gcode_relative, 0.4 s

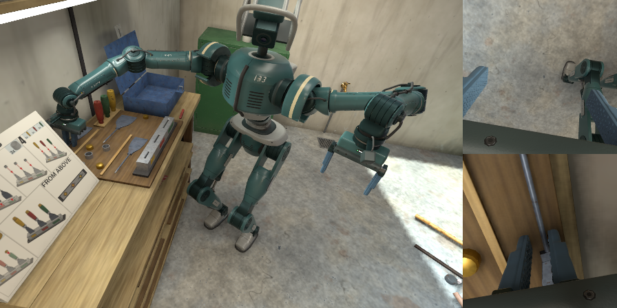R 583 -488 787, 8 -14 -99, 49 -86 16, 20. L 309 471 1043, 0 0 -100, 0 -100 0, 110. Base. Camera 937 475 1481, -68 -40 -61, -59 80 13

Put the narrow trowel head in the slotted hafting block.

T1 G91 G1 X0.1 Y-0.3 Z0.1 A-0.2 B0.2 C0.4 S1.2
